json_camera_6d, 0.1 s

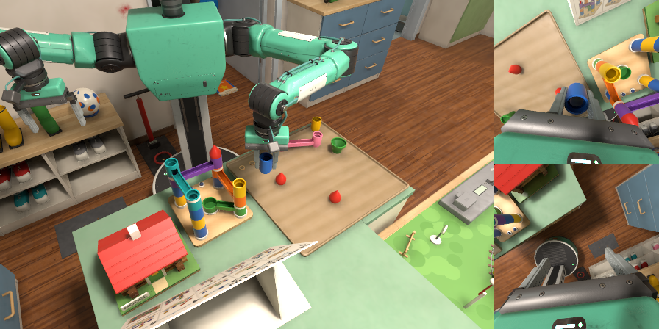R -508 -109 802, 1 70 71, -97 17 -15, 110. L 53 -2 843, 2 70 71, -100 -4 6, 37. Base. Camera 1561, -1 -70 -71
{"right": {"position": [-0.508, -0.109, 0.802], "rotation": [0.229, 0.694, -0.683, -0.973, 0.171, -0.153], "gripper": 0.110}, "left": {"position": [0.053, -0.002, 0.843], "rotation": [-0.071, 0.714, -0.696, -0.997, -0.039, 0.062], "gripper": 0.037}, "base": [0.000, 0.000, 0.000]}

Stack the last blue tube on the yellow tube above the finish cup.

{"right": {"position": [-0.508, -0.109, 0.803], "rotation": [0.229, 0.693, -0.684, -0.973, 0.171, -0.153], "gripper": 0.110}, "left": {"position": [0.010, -0.003, 0.812], "rotation": [-0.059, 0.715, -0.697, -0.998, -0.031, 0.053], "gripper": 0.026}, "base": [0.000, 0.000, 0.000]}
